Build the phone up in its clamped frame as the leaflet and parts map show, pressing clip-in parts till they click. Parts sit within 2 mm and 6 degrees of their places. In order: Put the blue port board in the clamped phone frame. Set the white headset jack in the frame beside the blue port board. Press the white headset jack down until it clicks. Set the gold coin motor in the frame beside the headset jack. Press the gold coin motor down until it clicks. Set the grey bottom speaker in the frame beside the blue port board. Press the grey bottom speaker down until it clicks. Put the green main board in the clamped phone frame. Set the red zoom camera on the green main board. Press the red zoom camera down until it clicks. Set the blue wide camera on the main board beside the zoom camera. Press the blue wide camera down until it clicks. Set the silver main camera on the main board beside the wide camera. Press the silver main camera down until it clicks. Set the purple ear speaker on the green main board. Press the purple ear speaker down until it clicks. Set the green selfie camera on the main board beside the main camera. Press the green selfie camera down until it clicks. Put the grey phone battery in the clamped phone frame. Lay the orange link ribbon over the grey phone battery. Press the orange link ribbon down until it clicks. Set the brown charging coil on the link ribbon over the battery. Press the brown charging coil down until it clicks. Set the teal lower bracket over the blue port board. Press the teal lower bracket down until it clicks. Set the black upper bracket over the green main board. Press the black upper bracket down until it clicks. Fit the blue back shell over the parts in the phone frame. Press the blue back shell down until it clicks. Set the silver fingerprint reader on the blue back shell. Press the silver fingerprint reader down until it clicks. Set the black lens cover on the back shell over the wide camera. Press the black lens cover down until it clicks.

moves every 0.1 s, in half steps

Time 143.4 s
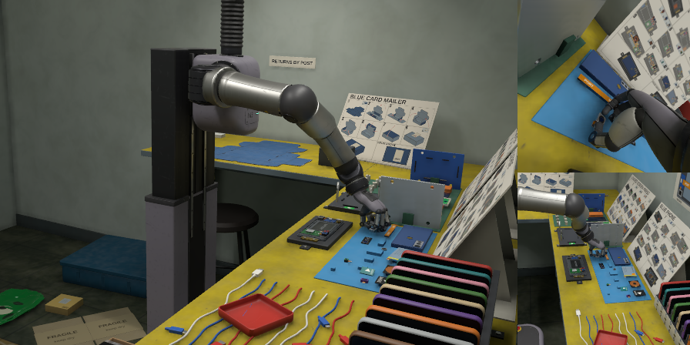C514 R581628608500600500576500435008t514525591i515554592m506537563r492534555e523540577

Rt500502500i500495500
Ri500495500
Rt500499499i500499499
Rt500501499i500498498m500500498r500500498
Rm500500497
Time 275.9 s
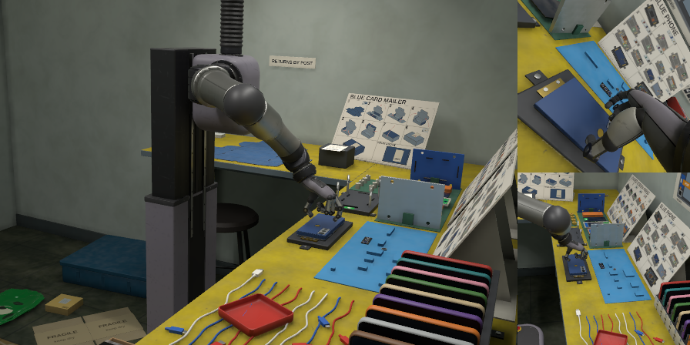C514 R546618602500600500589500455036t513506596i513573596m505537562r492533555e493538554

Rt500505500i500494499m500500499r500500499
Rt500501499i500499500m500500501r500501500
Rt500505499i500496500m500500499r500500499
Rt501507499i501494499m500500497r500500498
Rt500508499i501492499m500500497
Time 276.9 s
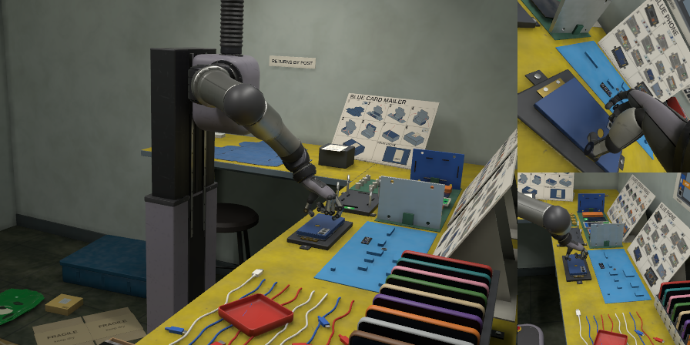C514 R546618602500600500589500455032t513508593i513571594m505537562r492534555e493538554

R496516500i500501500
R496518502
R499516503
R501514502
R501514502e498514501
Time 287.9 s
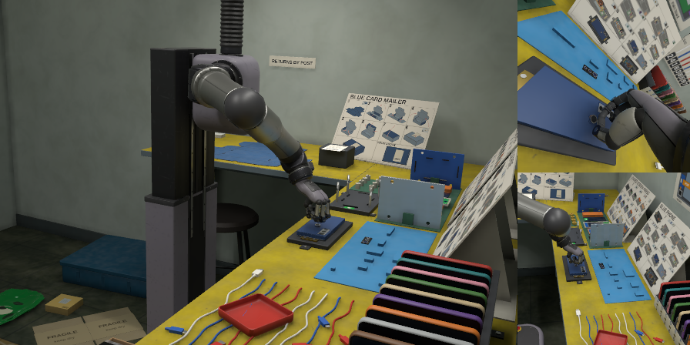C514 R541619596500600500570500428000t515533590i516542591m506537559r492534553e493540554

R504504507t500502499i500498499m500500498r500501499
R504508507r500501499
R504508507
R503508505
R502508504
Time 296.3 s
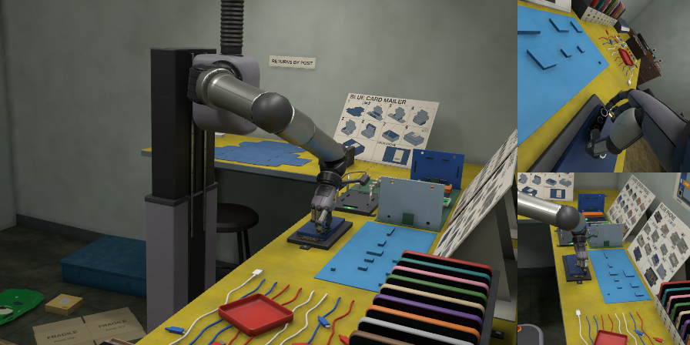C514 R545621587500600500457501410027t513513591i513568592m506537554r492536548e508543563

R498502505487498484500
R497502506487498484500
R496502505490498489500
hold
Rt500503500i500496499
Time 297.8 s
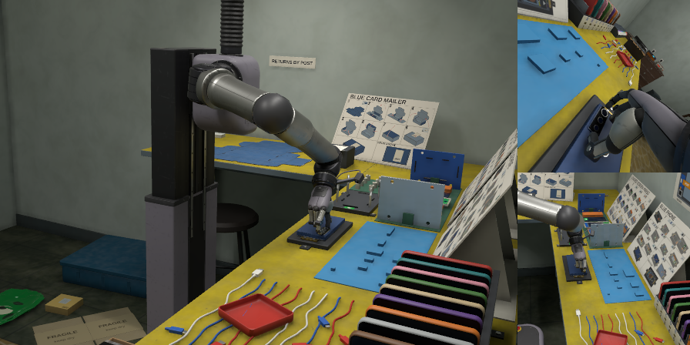C514 R545622588509599494458498409032t513509593i513571593m506537560r492534553e509544563

R500488500504500507500t501510498i501489499
R500490500509500513500t500502500i500497500
R499492498510500515500t500502500i500498500
R498494501509500513500t500502499i500496499
R498496501
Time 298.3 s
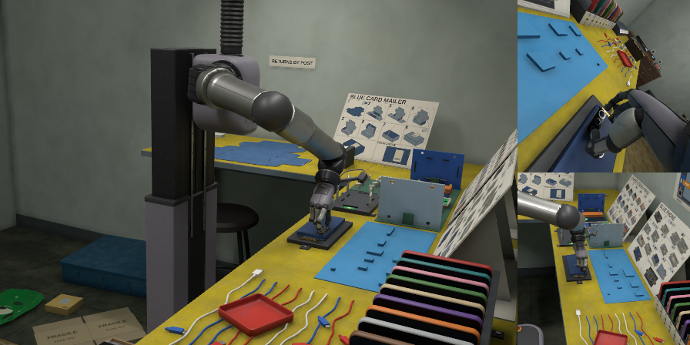C514 R545620588502600499458499409024t513514591i513564592m506536562r492534555e508543563

Rt501503499
Rt500503500i500498500
Rt500499500i500499500
Rt500502499i500496499m500500498r500500499
Rt501500500i500499500m499500500r500500501
Rt500503500i500498500r500500499
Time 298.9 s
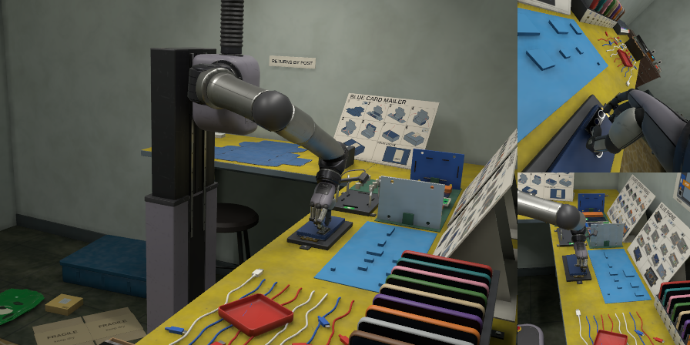C514 R545620588500600500458500409016t514518590i514558591m505536561r492534555e508542563

Rt500501501i499502501m500500501r500500501
Rt500501500i500502500
Ri500502500
R499500503
R499502503
R499506503
R499506503
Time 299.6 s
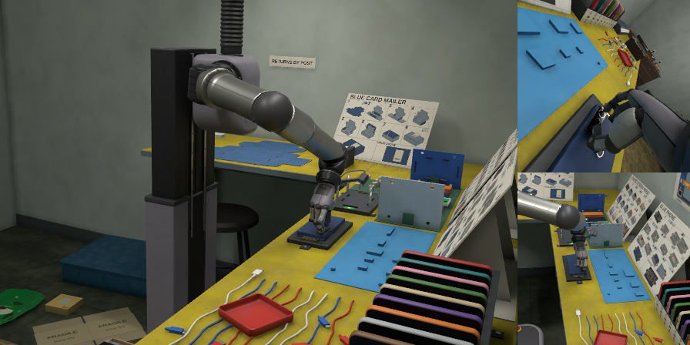C514 R545620588500600500458500409016t514519590i514560591m505536562r492534556e508543563

R499506503
R499508503
R499512503
R499516503
R499518503
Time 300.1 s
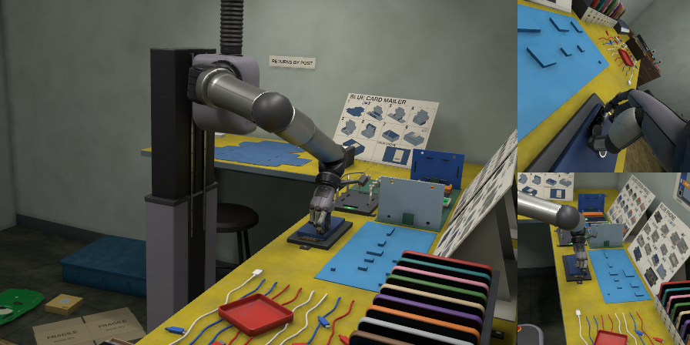C514 R545622588500600499458500409016t514519590i514560590m505536562r492534556e509543563

R499524503
R498526501
R498530501t500502501i500498501m500500499r500500499
Rt500503501i500497501m500500497r500500497
R498528501
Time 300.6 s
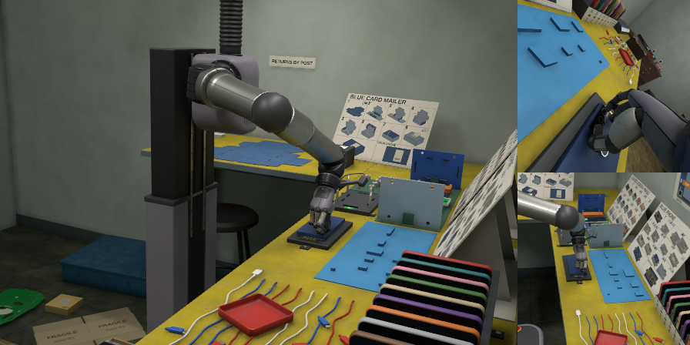C514 R545623588501600499458500409016t514520588i514561589m505537560r492534554e509544564

Rm500500497
Rm500500497r500500498
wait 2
R497522499m500500499r500500499
R497514499t500498502i499500502m500500502r500500501
R497498499t500494503i499504503m500500505r500500503
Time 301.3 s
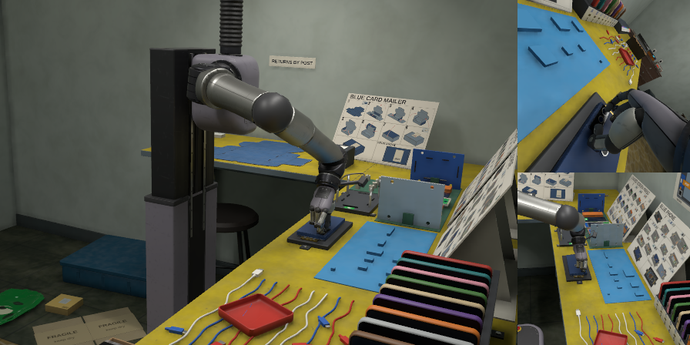C514 R545623588501600500458500409015t514520588i514560589m505537557r492534551e509544564

R495478496t500493503i499505503r500500504
R490458489501500502500t500492502i499507503m500500504
R484442482e478452480
R475434470t500498500i500501500e466444473
R470432459
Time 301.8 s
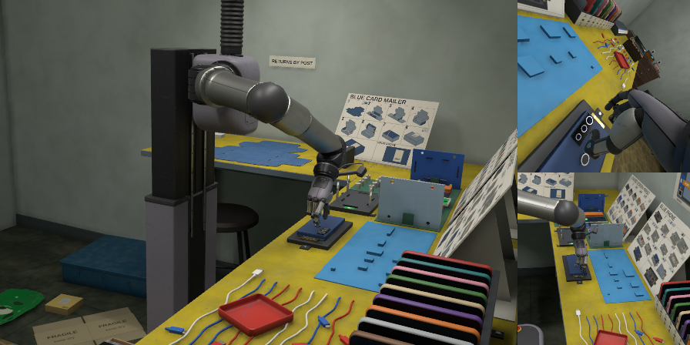C514 R542614584500600500458500409026t514512591i513566592m505536562r492534555e505538561

R467432454t500501500e448432470
R463434451
R464442453
R466452457
R473468466
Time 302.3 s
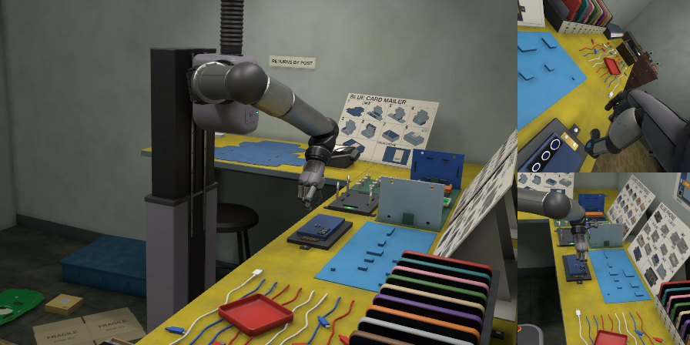C514 R535602574500600501458501409025t514513591i513566591m505536562r492534555e494527555

R482482478
hold
R498496496
R500498500
hold
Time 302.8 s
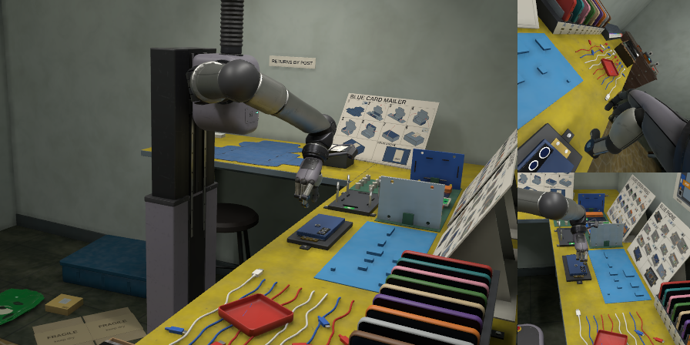C514 R534600572500600500458500409025t514513591i513566591m505536562r492534555e489526553

hold
hold
hold
hold
hold
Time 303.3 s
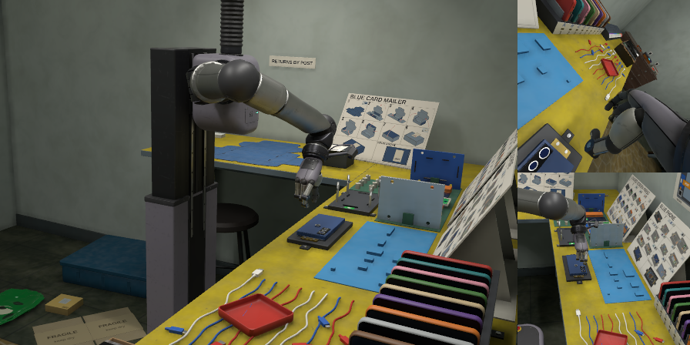C514 R533600572500600500458500409025t514513591i513566591m505536562r492534555e489526553

done
